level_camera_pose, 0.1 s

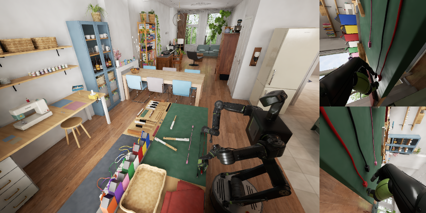R 515 1046 1206, 34 61 71, -90 -2 44, 12, tips 15 28 124, 16 66 125, 6 43 74, -10 40 66, -22 39 59. L 348 1048 716, -25 62 -74, 94 -1 -33, 11, tips 15 -29 124, 15 -65 125, 6 -43 74, -9 -40 66, -21 -39 59. Base. Camera 1077, -1 51 86, 100 2 0
R629761552534561571410498544012t500500500i500500500m500500500r500500500l500500500 L587762429475562426594499467011t500500500i500500500m500500500r500500500l500500500 B500500500

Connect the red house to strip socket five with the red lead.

R629764551534561571410498544012 L587765429475562426594500467010t500499500
